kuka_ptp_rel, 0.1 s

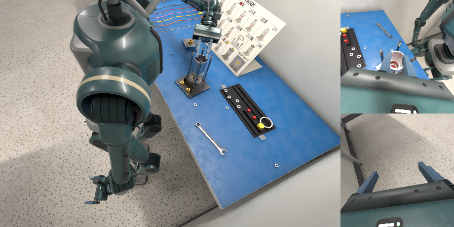R joints 1 24 -114 36 -79 43 -166, -183 -311 478, -82 -1 -57, -1 100 0, 110. L joints 84 73 -81 126 -44 59 -61, 328 128 1073, -14 -81 -57, -98 18 -1, 30. Torso joints 406. Base. Camera 165 -491 1568, 6 55 -84, 100 2 9

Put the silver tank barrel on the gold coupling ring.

L: PTP_REL {A1 -0.27, A2 0.03, A3 -0.14, A4 0.02, A5 -0.15, A6 -0.18, A7 -0.25}
L: GRIP(33.3)
